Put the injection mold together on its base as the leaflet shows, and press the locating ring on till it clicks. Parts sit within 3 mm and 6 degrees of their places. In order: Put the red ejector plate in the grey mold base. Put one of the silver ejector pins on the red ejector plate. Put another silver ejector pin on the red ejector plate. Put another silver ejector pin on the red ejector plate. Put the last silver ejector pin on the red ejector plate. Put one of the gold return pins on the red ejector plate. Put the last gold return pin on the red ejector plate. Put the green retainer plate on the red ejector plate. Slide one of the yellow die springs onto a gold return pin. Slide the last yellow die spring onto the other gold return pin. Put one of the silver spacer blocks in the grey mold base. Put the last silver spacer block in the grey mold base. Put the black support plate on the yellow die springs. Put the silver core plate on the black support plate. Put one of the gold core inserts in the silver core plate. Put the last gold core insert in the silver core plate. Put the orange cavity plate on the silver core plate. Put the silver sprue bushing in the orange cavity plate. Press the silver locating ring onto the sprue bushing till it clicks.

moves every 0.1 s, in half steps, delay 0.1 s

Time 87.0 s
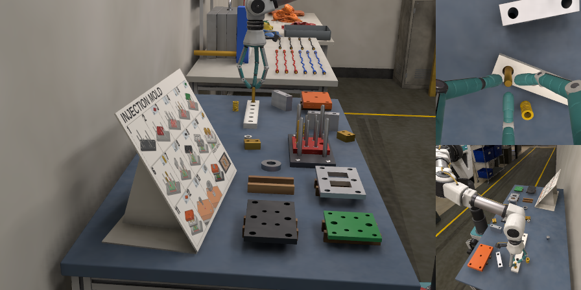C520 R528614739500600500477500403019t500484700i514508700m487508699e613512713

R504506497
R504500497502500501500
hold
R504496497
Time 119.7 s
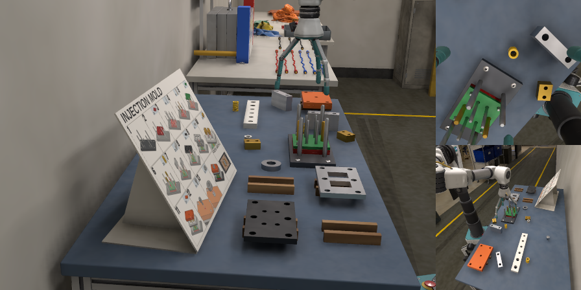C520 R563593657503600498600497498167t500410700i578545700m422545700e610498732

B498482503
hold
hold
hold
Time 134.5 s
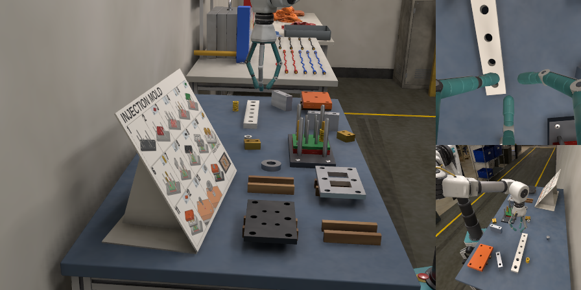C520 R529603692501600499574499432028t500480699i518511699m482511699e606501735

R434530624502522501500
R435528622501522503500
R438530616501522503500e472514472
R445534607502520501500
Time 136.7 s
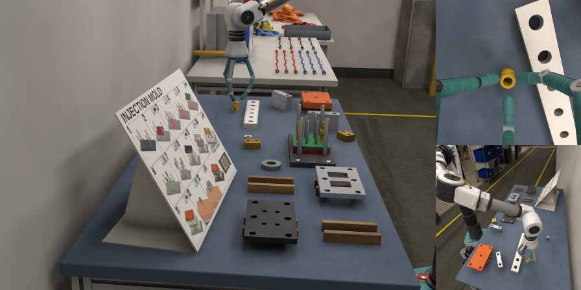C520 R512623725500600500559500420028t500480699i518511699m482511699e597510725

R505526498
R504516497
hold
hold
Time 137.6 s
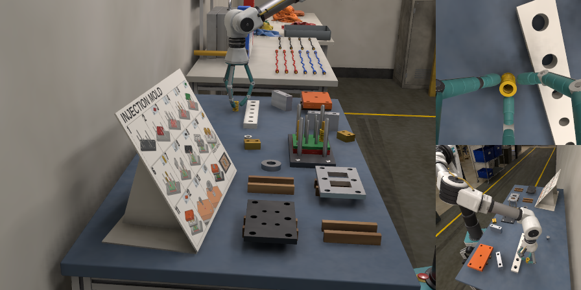C520 R512627725500600500559500420022t500483699i515509699m485508699e596512724

Rt500504500i497498500m504498500
Rt500504500i497498501m504498500
Rt500501500i500500501m501499500
Rt500504498i495497498m506496497
Rt500509497i489494495m512493495
Rt500511496i486492494m514491494
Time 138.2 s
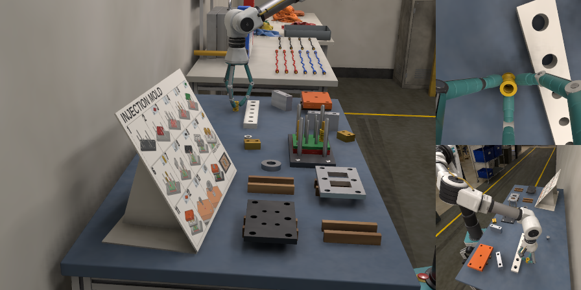C520 R512627725500600500559500420018t500485699i514508699m487508699e596512724

Ri487493495
R504496497
Ri489492495
hold
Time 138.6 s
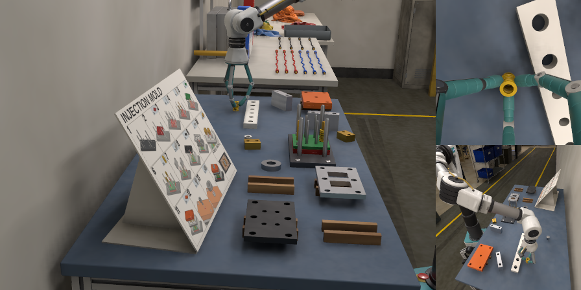C520 R512627725500600500559500420016t500486699i513508699m488507699e596512724

hold
R513484480
R519472458
R532458429e515472523
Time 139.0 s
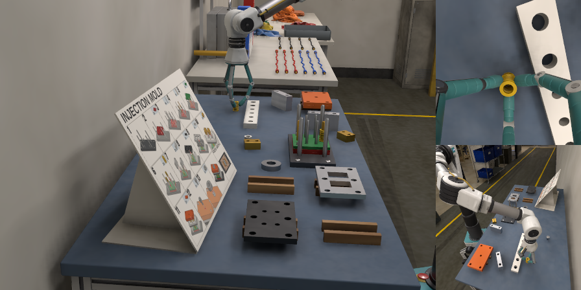C520 R513626724500600500559500420016t500486699i513508699m488507699e597511725

R541450407500502500500e518470525
R548448390e518470523
R552450383e512476515
R552456378
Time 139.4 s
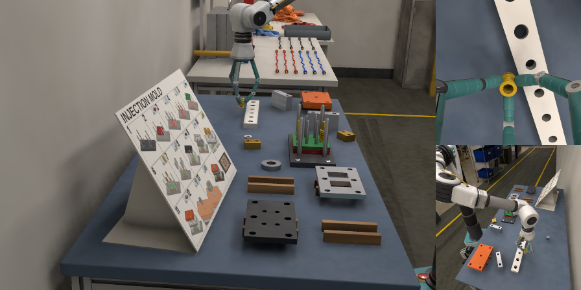C520 R518618708500600500559500419016t500486699i513508699m488507699e601506730

R553458376
R553462376
R553460375m512490495
R553460376498502499500e483492485
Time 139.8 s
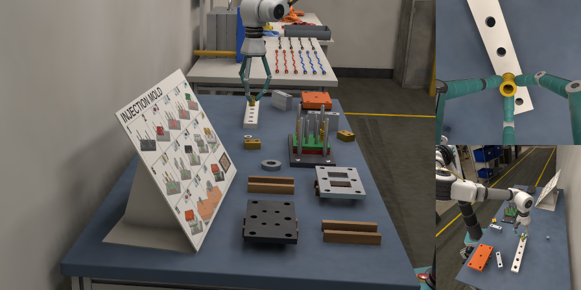C520 R526612688500600500559501419016t500486699i513508699m488507699e601504730

R553460376e479486480
R553462376
R553462375
R554462377
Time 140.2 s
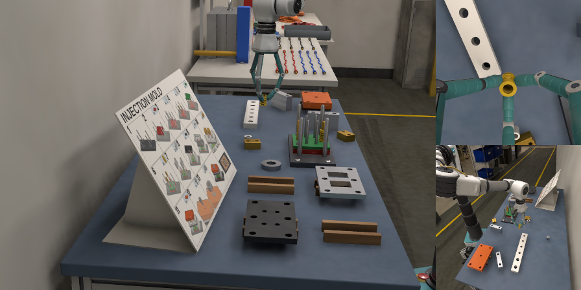C520 R534606667500600500558500418016t500485699i513508698m488507699e597502726

R553460376
R553460376
R553462376e460488448
R552468378500502500500e458486442
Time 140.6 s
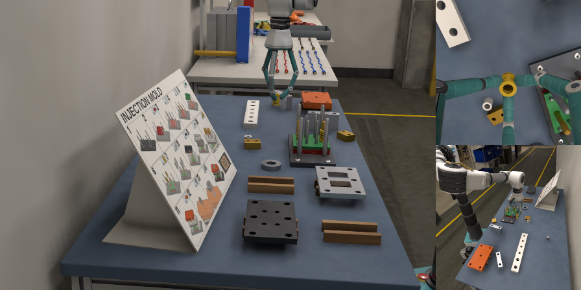C520 R543600646500600500558500418016t500485699i513508698m488507699e590501718

R550474382
R550490386
R546504393498500499500
R540516410
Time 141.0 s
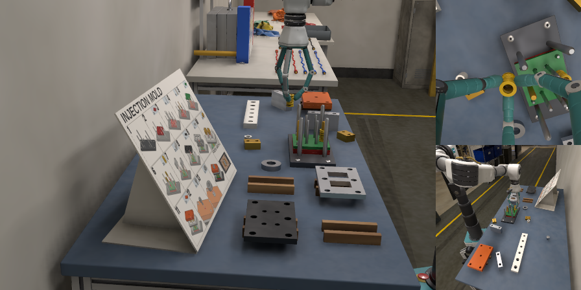C520 R550596626500600500557500418016t500485699i513508698m488507699e582500707

R530518432
R518514460
hold
R505500494
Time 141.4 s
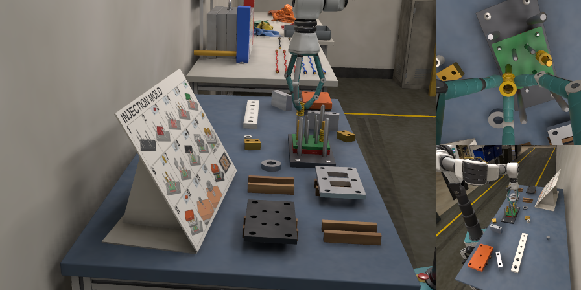C520 R554599615500600500557500418016t500485699i513508698m488507699e579502700

hold
Ri490491496m512490495
hold
hold
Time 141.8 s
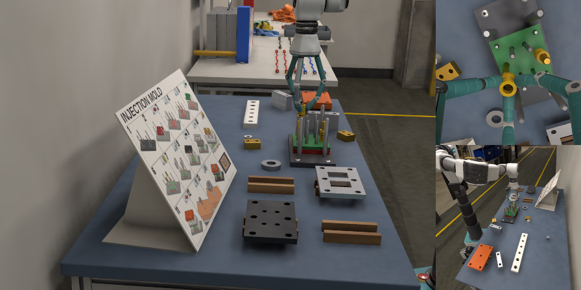C520 R554600615500600499557499418016t500485699i513507699m488507699e579503700

hold
R503498499
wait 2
R500500500
R499504502502502501500
R498508504
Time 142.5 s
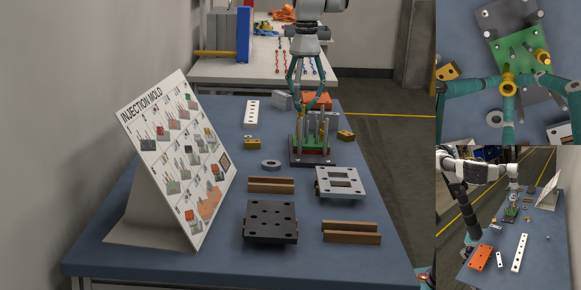C520 R554600615500600499557499418016t500485699i513507699m488507699e579503700

R499510502
R500510500
R501510498
R503510499i488493495m511490495
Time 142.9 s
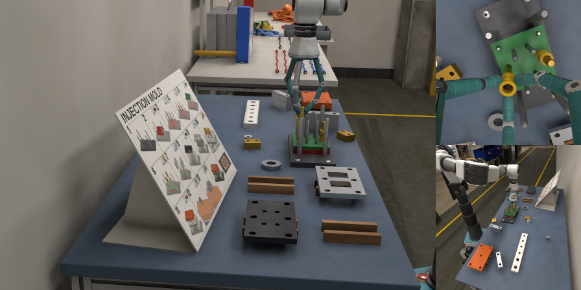C520 R554602616500600500557500418016t500485699i513507699m488507699e579504700

R503508499
R503504499
R503504499
R504506497i490492496
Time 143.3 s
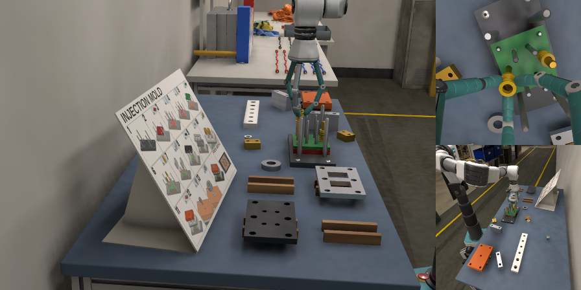C520 R554604616500600500557500418016t500485699i512507698m488506699e579505700

R504508497
R501508498
hold
hold
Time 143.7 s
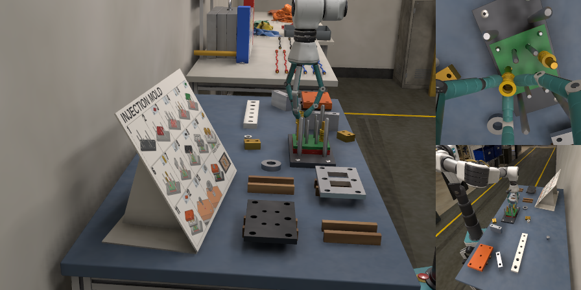C520 R554605616500600500557500418016t500485699i513507698m488506699e579505700

hold
hold
R504520497e499502497
R504540497e499516493
R503554499e498522490
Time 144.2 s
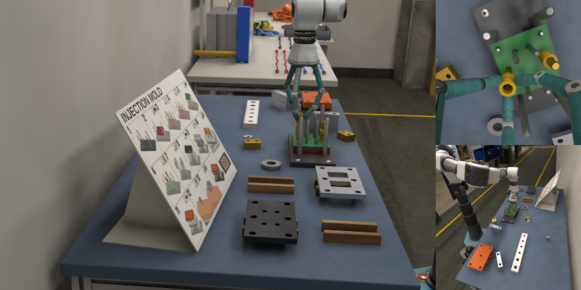C520 R554608616500600500557500418016t500485699i513507698m488506699e579506699

R503552499e501528494
R503542499
R504532500
R503518499
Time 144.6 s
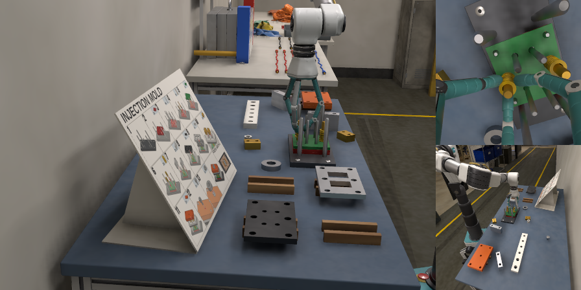C520 R554616616500600500557500418016t500485699i513507698m488506699e579510697

hold
hold
hold
Rt500505498i495495498m506495498
Rt500501500i500500501m500500501
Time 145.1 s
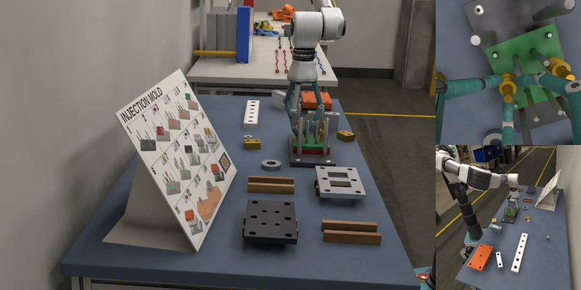C520 R554617616500600500557500418016t500485699i513507698m488506699e579511697

Rt500499500i501501500m499500500
Rt500499500i501501500m499501500
Rt500498500i502501499m498501499
Rt500497500i502501500m498501500
Ri502501500m498501500
Rm497502500
Rt500499500i501501500
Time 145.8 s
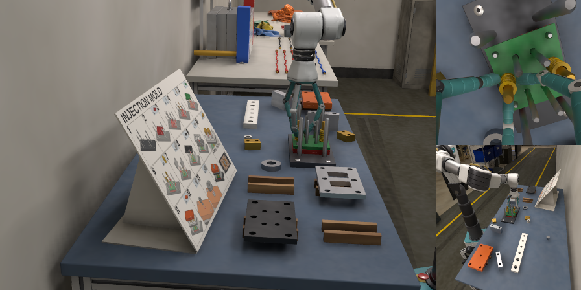C520 R554618616500600500557500418024t500480699i516509699m484508699e579511697

Ri501501500
hold
Rt500499500
Ri501500500
hold
R503494499t500497500i504502500m497502500
R503474499t500491500i508505500m492505500
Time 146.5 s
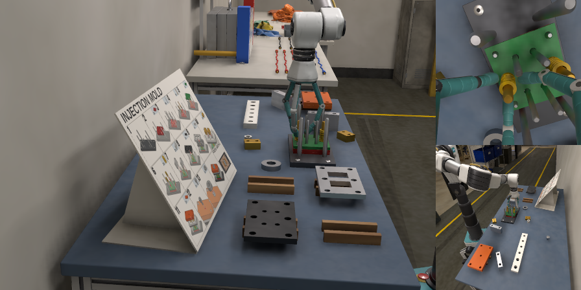C520 R554617616500600500557500418030t500478699i519510699m482510699e579511697

R503450499m492505500
R502418501
R502400505500502500500
R502398523500510500500
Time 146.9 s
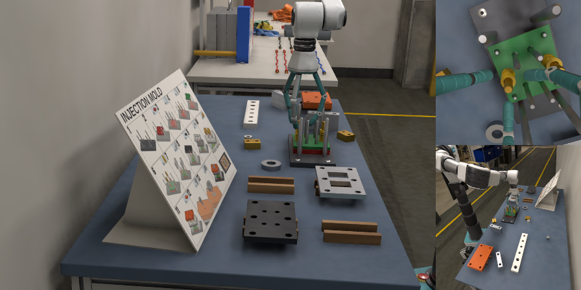C520 R554606616499600500556500417047t500470699i526515699m474515699e579506700

R502412548501520498500e523452552
R502434566501528498500
R502454575501532498500
R503474578500532500500
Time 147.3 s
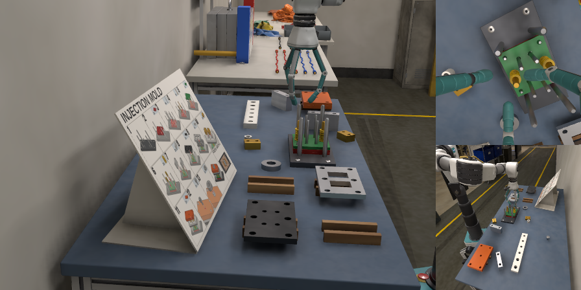C520 R554594626500600500545500411047t500470699i526515699m474515699e584499710

R500488579500534500500
R501502586502536501500
R501510595503540499500
R501516604503542499500
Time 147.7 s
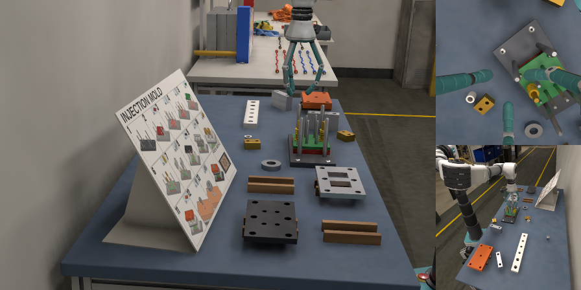C520 R554594640500600500525500403047t500470699i526515699m474515699e592500721

R502518609500544500500e566506572
R500520613500546500500e572504573
R500520613500546500500e570502565
R500520613500548500500
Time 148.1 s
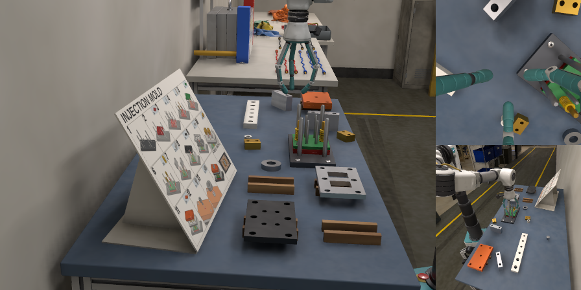C520 R554597659500600500499500400047t500470699i526515699m474515699e603500733

R500520613502548501500
R502518614502548501500
R500518613502546501500
R500518613500546500500
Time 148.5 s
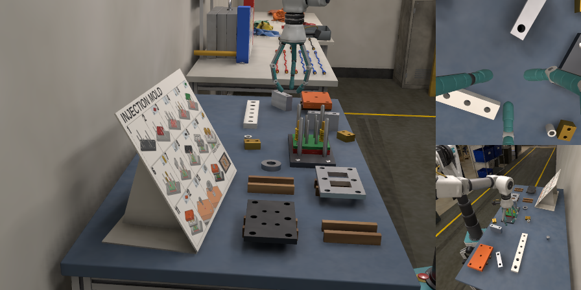C520 R554601678500600500471500404047t500470699i526515699m474515699e615501741

R500518613500546500500
R500518613500546500500
R500518613502546501500
R500518613502548501500
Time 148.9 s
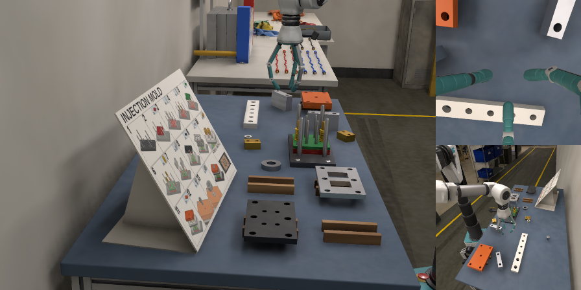C520 R554605698500600499447499415047t500470699i526515699m474515699e626502747

R500518613502548501500
R500518613500548500500
R501520611500546500500
R501518611502546501500
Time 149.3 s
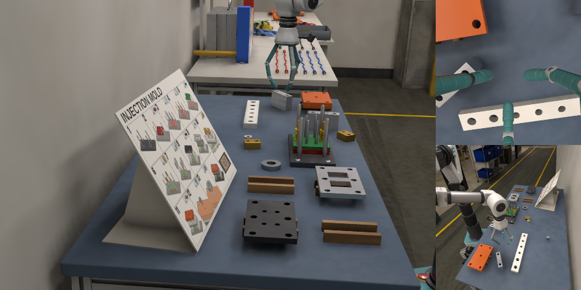C520 R554608717500600499425500433047t500470699i526515699m474515699e633501750

R500516606502544501500
R502514589502538501500
R501510568500528500500
R501504541502518501500
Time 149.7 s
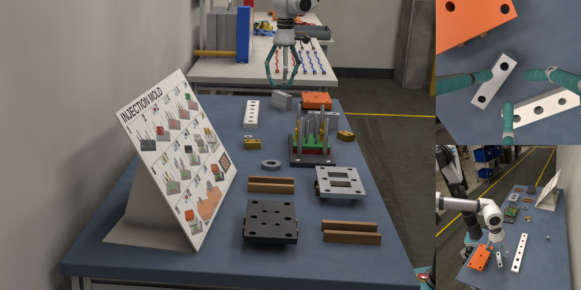C520 R554611733500600500412500452047t500470699i526515699m474515699e637501751

hold
R503498504502502501500
hold
hold
hold
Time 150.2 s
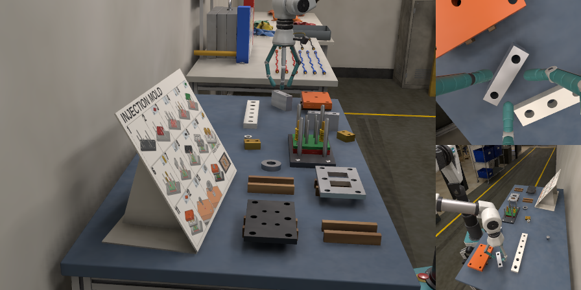C520 R554612736500600500411500455047t500470699i526515699m474515699e637501751

hold
hold
R502496496
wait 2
R501510498
R500524500
R499536502
